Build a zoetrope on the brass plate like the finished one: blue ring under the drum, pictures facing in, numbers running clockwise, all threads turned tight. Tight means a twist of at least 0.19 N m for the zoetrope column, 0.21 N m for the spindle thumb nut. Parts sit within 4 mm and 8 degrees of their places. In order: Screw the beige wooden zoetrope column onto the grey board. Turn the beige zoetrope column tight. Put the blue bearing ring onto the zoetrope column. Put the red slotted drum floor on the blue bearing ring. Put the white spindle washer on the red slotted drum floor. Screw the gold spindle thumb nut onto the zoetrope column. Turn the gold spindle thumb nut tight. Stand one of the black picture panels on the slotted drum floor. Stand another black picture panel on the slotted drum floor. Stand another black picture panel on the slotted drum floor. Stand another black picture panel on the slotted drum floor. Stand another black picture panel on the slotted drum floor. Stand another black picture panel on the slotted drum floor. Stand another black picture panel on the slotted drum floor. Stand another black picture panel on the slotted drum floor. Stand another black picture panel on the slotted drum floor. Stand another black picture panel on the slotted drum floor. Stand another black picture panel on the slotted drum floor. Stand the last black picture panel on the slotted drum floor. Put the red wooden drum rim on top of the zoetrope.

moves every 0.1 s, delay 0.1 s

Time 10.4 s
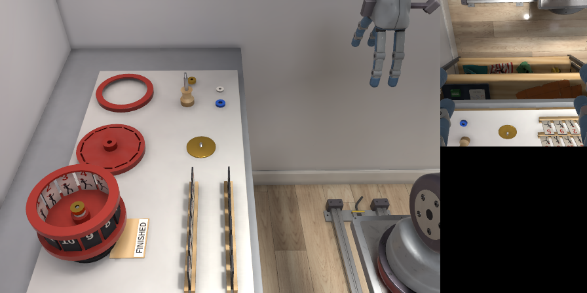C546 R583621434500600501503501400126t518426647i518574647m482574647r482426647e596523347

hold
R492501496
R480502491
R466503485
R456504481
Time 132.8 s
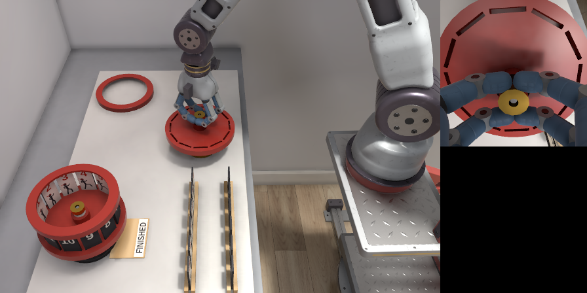C546 R488670440499600500588501452000t518493629i518505629m482506629r482494629e547536422

R500499500500513500500i500487492
R500499500500526500500
R500499500500539500500i500487492m500485491
R500499500500548500500t500509495
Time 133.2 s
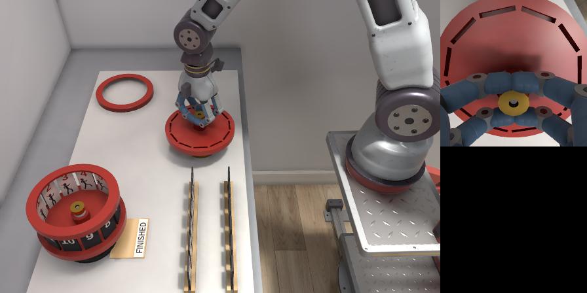C546 R488670440499600500572501430000t519493629i518504629m482506629r482495629e547536422

R500499500500551500500i500486491m500484490r500517490
R500499500500552500500t500511493i500483489m500482488r500519487
R500500500500553500500t500512492i500481487m500480486r500521485
R500500500500553500500t500513491i500480485m500478484r500522483
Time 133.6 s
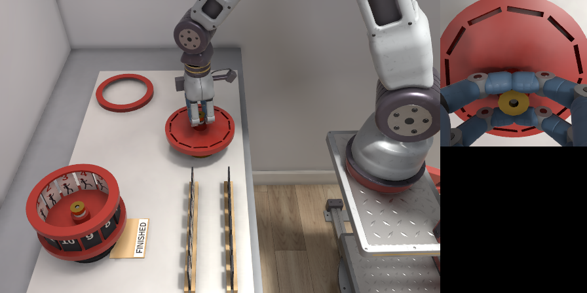C546 R488670440499600500504500400000t519494629i518504629m482505630r482495630e547536422

R500500500500552500500r500522484
R500500500499552500500
R500500500499553500500
R500500500500553500500
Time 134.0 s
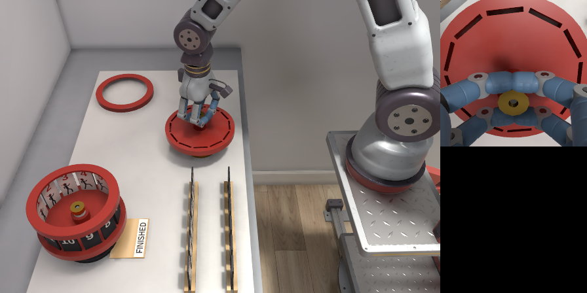C546 R488670440499600500433499426000t519494629i518504629m482505630r482495630e547536422

R500500500500552500500
R500500500500552500500
R500500500500553500500
R500500500500553500500
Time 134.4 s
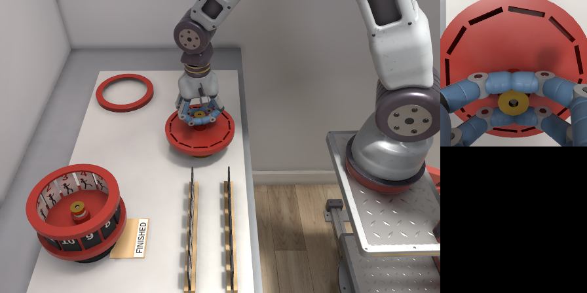C546 R488670440499600500400499495000t519494629i518504629m482505630r482495630e547536422

R500500500500552500500
R500500500500552500500
R500500500500553500500
R500500500500553501500
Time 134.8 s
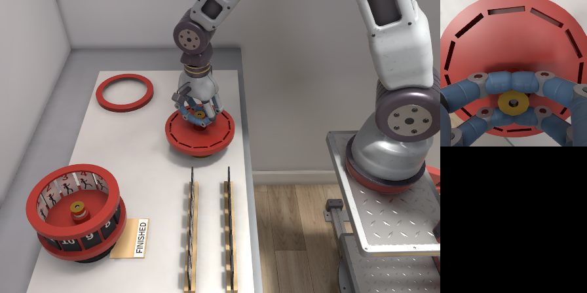C546 R488670440500600500425500567000t519494629i518504629m482505630r482495630e547536422

R500500500500552501500
R500499500500552500500
R500500500499553500500
R500500500500553500500
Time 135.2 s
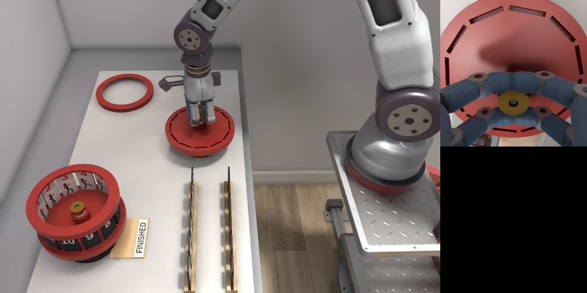C546 R488670440500600500494500600000t519494629i518504629m482505630r482495630e547536422

R500499500500553500500
R500500500500552500500
R500500500500552500500
R500500500500552500500
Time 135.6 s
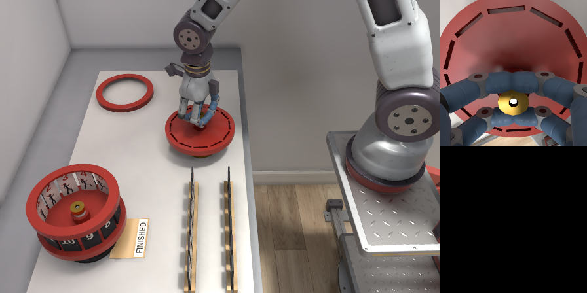C546 R488670440500600500566500575000t519494629i518504629m482505630r482495630e547536422

R500500500500552500500
R500500500500550500500
R500500500500541500500
R500500500500529500500
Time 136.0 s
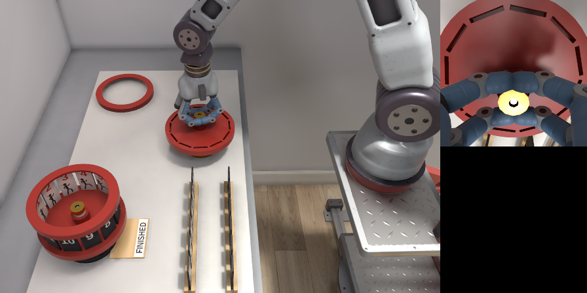C546 R488670440499600500599501511000t519494629i518504629m482505630r482495630e547536422

R500500500500515500500
hold
hold
hold
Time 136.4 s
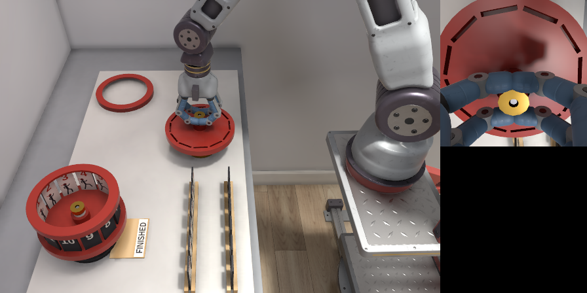C546 R488670440499600500600501491000t519494629i518504629m482505630r482495630e547536422

Rt500507495i500487491m500486490r500515490
Rt500496500i500502498m500501497r500500497
Rt500489503i500513501m500512501r500489500
Rt500488503i500514502m500513501r500488501
R500499500t499492501i500514502m500512502r500488501
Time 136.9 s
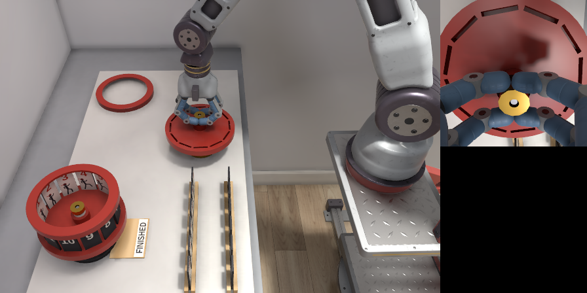C546 R488671440499600500600501492011t519485631i518512629m482513630r482488630e547536422

Rm500506501r500493501
Ri500502500m500502500r500497500
hold
Rr500501500
R500500500500499500500
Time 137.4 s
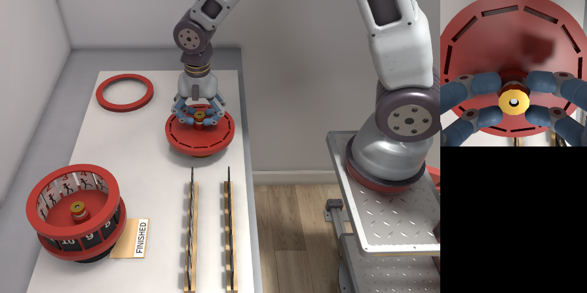C546 R488670440499600500600501492021t518482631i518519630m482518630r482481630e547536422

R500500500500488500500
R500500500500475500500
R500500500500462500500
R500500500500453500500
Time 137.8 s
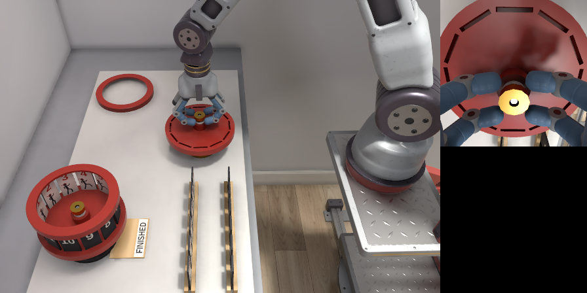C546 R488670440500600500597501526021t518482631i518519630m482518630r482482630e547536422

R500500500500450500500
R500500500500449500500
R500500500500449500500
R500500500500449500500
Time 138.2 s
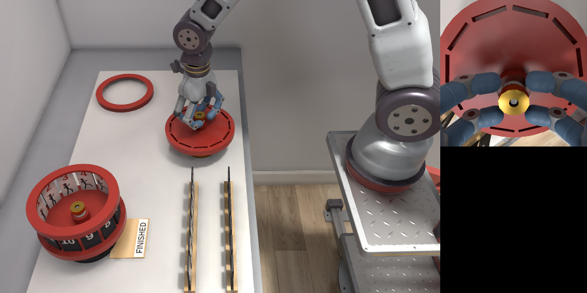C546 R488670440500600500553500585021t518482631i518519630m482518630r482482630e547536422

R500500500500449501500
R500500500500449501500
R500500500500449501500
R500500500500449501500
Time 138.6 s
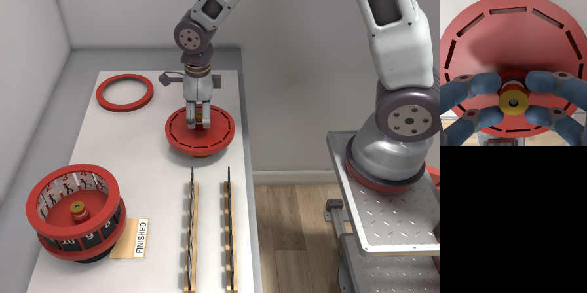C546 R488670440499600500480500598021t518482631i518519630m482518630r482482630e547536422

R501500500499449502500
R500500500498449503500
R500500501497450503500
R500500501496450502500
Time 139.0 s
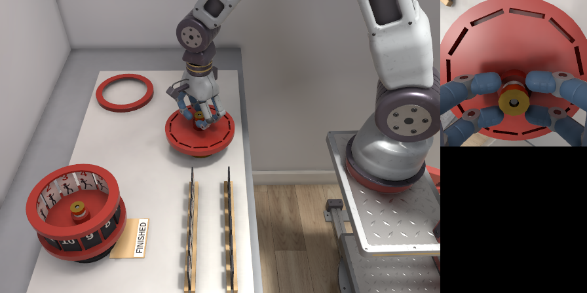C546 R488670440496600496418499558021t518482631i518519630m482518630r482482630e548536424

R500500500496449502500
R500500500496449501500
R500500500496449500500
R499501500496449499500
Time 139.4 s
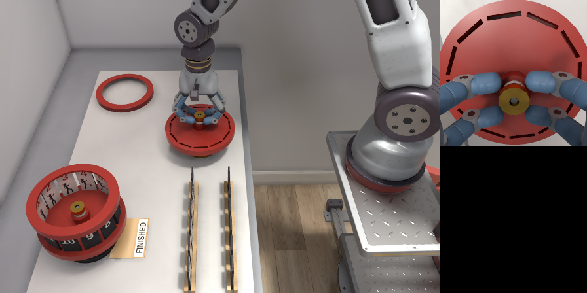C546 R488670440501599489401499486020t518482631i518519630m482518630r482482630e546537426

R500500500496449498500
R500500500497449498500
R500500500497449497500
R499500500497450497500
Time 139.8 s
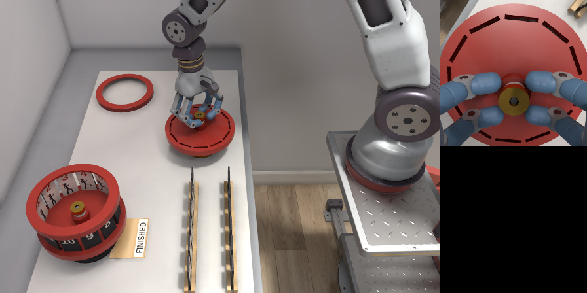C546 R488670440513599489438500422020t518482631i518519630m482518630r482482630e541540426

R499500500498450496500
R500500499499450496500
R500500499500450496500
R500500500501449497500
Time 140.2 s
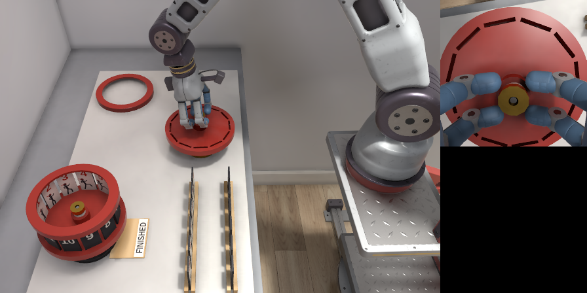C546 R488670440523597502508500400020t518482631i518519630m482518630r482482630e538541423

R500501500501449498500
R500500499501449499500
R500500499501449499500
R501500499500450500500
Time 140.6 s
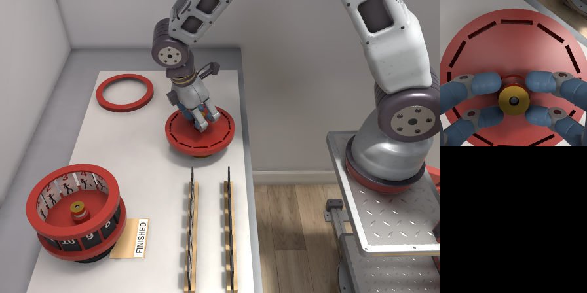C546 R488670440517597520575501434020t518482631i518519630m482518630r482482630e539539417

R501500500500450500500
R500499500500452500500
R500500499500461500500
R500500500500472500500
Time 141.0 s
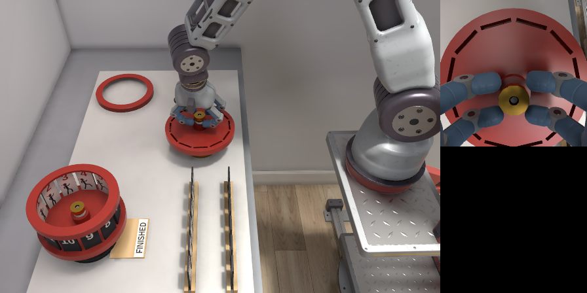C546 R488670440501597526600500496020t518482631i518519630m482518630r482482630e545536415

R500500500500485500500
hold
hold
hold
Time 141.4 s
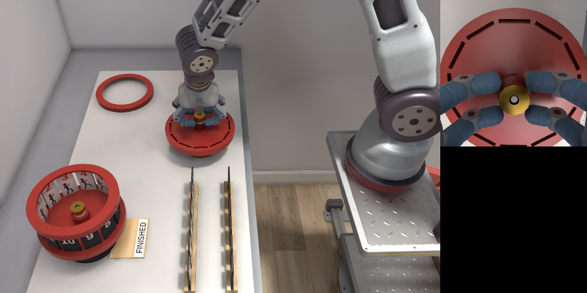C546 R488670440497597526600500509020t518482631i518519630m482518630r482482630e546535415

Rt500503500i500497500m500497500r500503500
Rt500505500i500495500m500495500r500505500
hold
Rt500504500i500495500m500495500r500505500
Ri500495500m500495500r500505500
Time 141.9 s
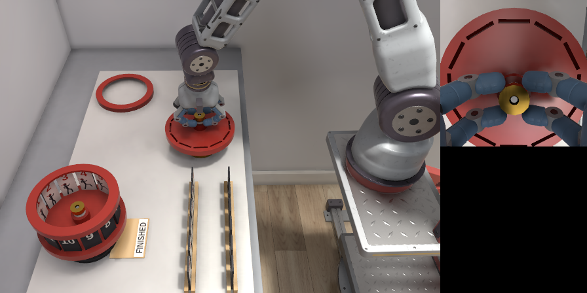C546 R488670440497597526600500509012t518486631i518514630m482514630r482486630e546535415

Rt500503500i500495500m500495500r500505500
Rt500503500i500495500m500495500r500505500
Rt500504500i500495500m500495500r500505500
Rt500504500i500494500m500495500r500505500
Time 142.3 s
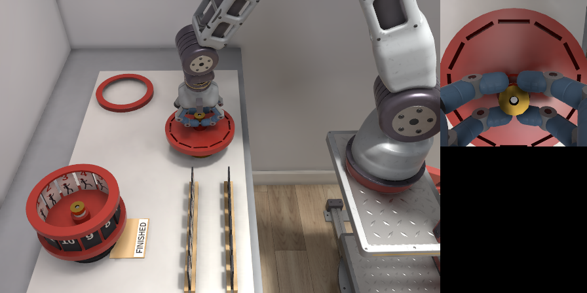C546 R488670440497597526600500509005t518489631i518510631m482509631r482492631e546535415

Rt500505499i500494499
R500500500t500505499
Rt500504497i500493495m500494496r500506496
Rt500509493i500485489m500485490r500515490
Rt500514489i500477483m500477483r500522483
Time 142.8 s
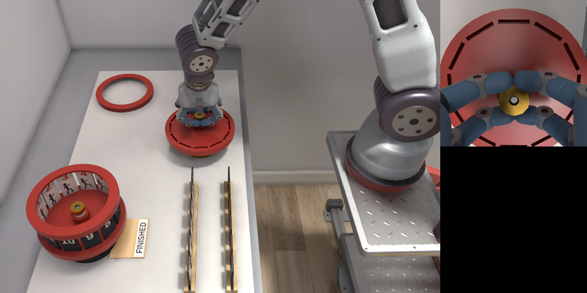C546 R488670440497597526600500509000t518493631i518507631m482507631r482494631e546535415

R500499500500506500500t500515489i500477483m500477483r500523483
R500499499500517500500
R500499499501529500500t501512492i500482486m500480486r500520486
R500499499501539500500t501513490i500481484m500478484r500521484
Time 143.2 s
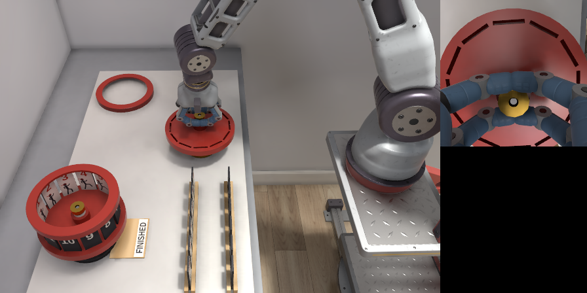C546 R488671441502597525600500492000t518495630i518503630m482505630r482496630e544537416

R499499500501545500500t500514490i500480484m500477483r500522483
R499499500500547500500i500479483
R499499500500547500500i500480484m500478484r500521484
R499499500500546500500t500511491i500482486m500481486r500518486
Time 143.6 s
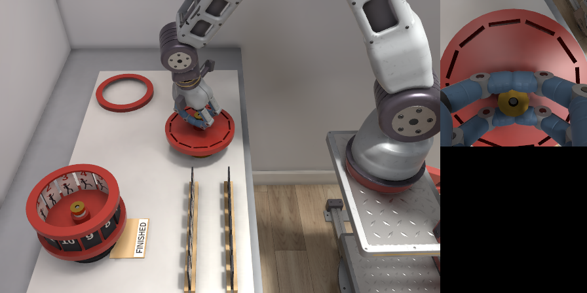C546 R488671440516597518574500433000t519495630i518503630m482505631r482496630e539540418

R499500500501546499500t500511492i500483487m500482487r500517487
R499499500501547499500m500481487
R499499501500547500500r500518487
R500500501500546500500m500482487
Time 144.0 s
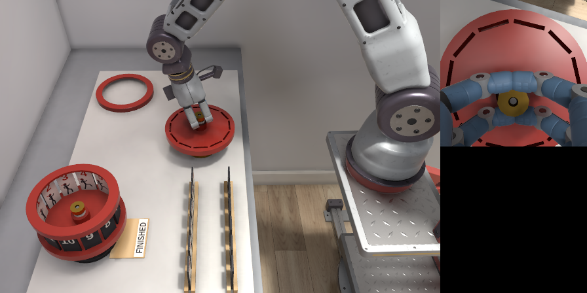C546 R488670440525597504514500401000t519495630i518503631m482505631r482496630e537542423

R500499501500546500500t500510493i500485489m500484489r500515489
R500499501500546499500t500511492i500484488m500482488r500517488
R500499500499546499500t500509493i500486489m500484489r500515489
R500500501499546500500t500510492i500485488m500483488r500516488
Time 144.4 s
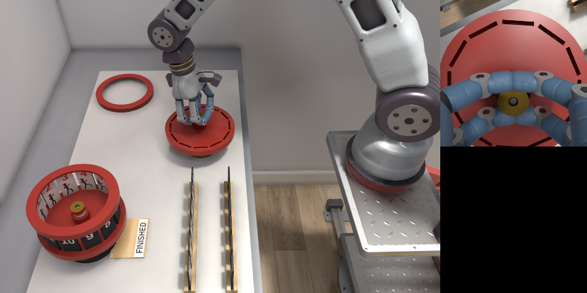C546 R488671439522597487449500414000t519495631i518503631m482505631r482496630e538542428

R501500501500546500500t500509493i500486489m500484489r500515489
R500499501500546500500t500510493i500485489m500483489r500516489
R500499500500546500500t500511492i500484488m500482488r500517488
R501499500500546500500
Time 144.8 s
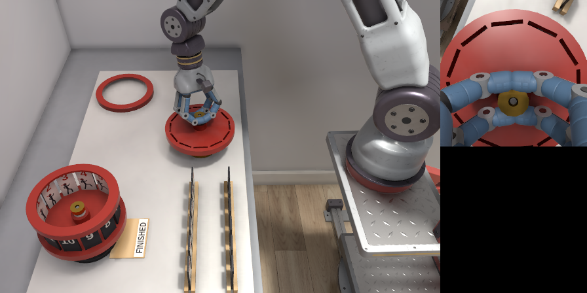C546 R488670439508597476406499466000t519495631i518503631m482505631r482496631e543540430

R501500501499547500500t500515488i500479482m500476482r500522482
R501500500499547500500r500522482
R501500500499546500500
R501500500499547500500t499510493i500488490m500483490r500512490
